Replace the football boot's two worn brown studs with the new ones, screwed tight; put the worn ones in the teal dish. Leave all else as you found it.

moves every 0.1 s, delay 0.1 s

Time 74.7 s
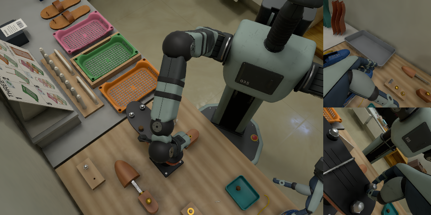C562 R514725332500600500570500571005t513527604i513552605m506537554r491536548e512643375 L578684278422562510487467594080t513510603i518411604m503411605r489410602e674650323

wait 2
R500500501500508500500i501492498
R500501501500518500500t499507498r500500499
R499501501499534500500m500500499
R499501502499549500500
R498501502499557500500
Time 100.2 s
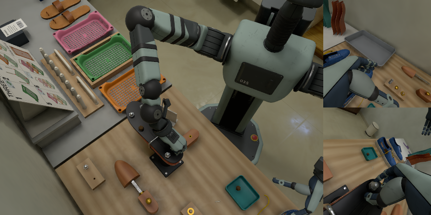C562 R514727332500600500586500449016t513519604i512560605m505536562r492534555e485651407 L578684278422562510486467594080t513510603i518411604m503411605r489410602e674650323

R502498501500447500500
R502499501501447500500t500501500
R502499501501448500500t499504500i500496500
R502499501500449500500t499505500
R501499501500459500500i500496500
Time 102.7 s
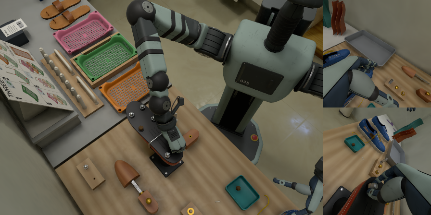C562 R514726332501600500535500406003t513528604i513553606m505537554r492535548e485648415 L578684278422562510487467594080t513510603i518411604m503411605r489410602e674650323

R499501502500552501500
R499500501499551501500e532471467
R500500501499550500500e539474457
R500500501499550500500t499512496i502485495r500501499
R500500501499542500500
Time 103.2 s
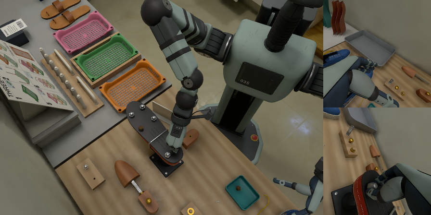C562 R514727332501600500448500415004t514528604i513552605m505537553r492536547e502635399 L578684278422562510487467594080t513510603i518411604m503411605r489410602e674650323

R500499501499530500500i502487495
R500499501499517500500t501507498i501494498
R499499502500508500500t502500500i500501500r500499501
Rt502500500
R499500501500499500500t502500500i500501500
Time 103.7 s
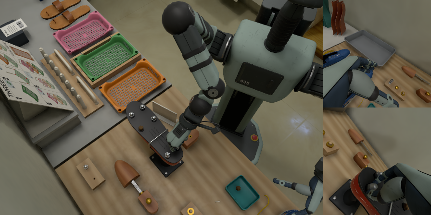C562 R514727332500600500425500434007t513526605i513553605m505537553r492536547e512632391 L578684278422562510487467594080t513510603i518411604m503411605r489410602e674650323

R500500501500493500500t501500500i500501500e489504504
R500500501500487500500t501499500i500502500
R499500501500476500500t500495500i499505500m500500501
R498501502501463500500t499494500i499505500m500500503r500499504
R499500503501454500500i500504500r500498505
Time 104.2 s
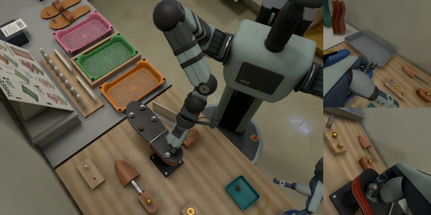C562 R514727332500600501451500413013t514521605i512557605m505537554r492535548e501636400 L579684278422562510487467594080t513510603i518411604m503411605r489410602e674650323

R499500502501450500500m500499506r500498505
R499500501501449500500r500500504e459538536
R500500501501448500500m500500503r500500503
R500500501500447500500t499500500m500500502
R501499500500447500500m500500502
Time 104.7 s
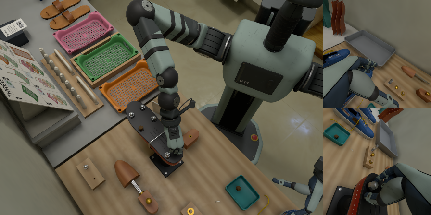C562 R514727332500600500539500408016t513519605i513559606m505536560r492534555e483651416 L578684279422562510487467594080t513510603i518411604m503411605r489410602e674650323

R501499500500447500500
R501499501501447500500m500500502
R502499501501447500500
R502499501500448500500
R502499501500448499500
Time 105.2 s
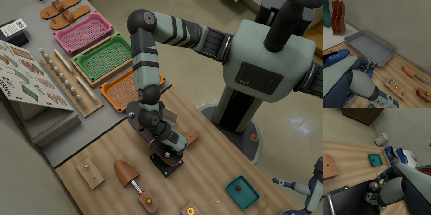C562 R514727332499600500597500477016t512519605i513559606m506536562r492533555e488650401 L578684278422562510486467594080t513510603i518411604m503411605r489410602e674650323

R502499501501447500500
R502499501501447500500t500504500i500496500
R502499501500448500500t500506500i500494500
R502499501500454500500t500506500
R501499501500467500500t500505500i500494500
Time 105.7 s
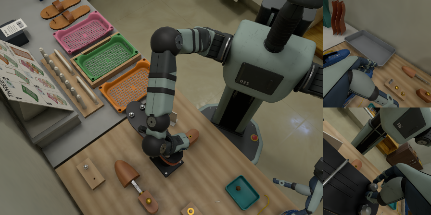C562 R514726332500600500582500557010t513523605i513555606m506536562r492533555e504645381 L578684278422562510486467594080t513510603i518411604m503411605r489410602e674650323

R500499501500481500500t500505500i500494500
R499500502t500501500i501494500
Rt500505498i501495498
Rt501511496i502490496m500500498r500501498
Rt501516495i502485494m500500497r500500497
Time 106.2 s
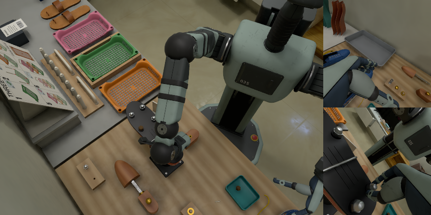C562 R514726332501600500566500575005t513526604i513552606m506536562r492534555e514644374 L578684278422562510487467594080t513510603i518411604m503411605r489410602e674650323

R499500501500503501500
R499499502500510500500m500500497r500500498
R499500502500521500500m500500497r500500498
R499500502500536500500r500500498
R499500502499548500500m500500497r500500498
